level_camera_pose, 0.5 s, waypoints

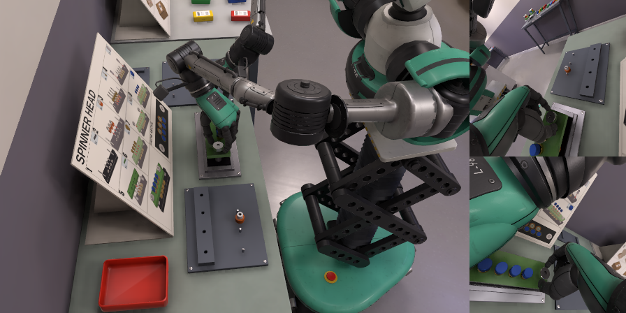R -46 729 860, 0 100 0, -98 0 21, 16, tips 15 25 124, 16 68 126, 6 44 74, -10 41 66, -21 39 60. L -29 729 705, -1 100 0, -80 -1 60, 17, tips 15 -25 125, 16 -69 125, 6 -44 74, -10 -40 66, -21 -39 59. Base. Camera 808, 1 74 67, 100 -2 0
R488682465500600500402500521016t500500500i500500500m500500500r500500500l500500500 L493682426499600500420499560017t500500500i500500500m500500500r500500500l500500500 B500500500

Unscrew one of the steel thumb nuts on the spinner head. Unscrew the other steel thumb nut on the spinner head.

R488683465500600501401500516010t500505500i500495500r500500499 L493682426499600500417499555010t500494500i499505500
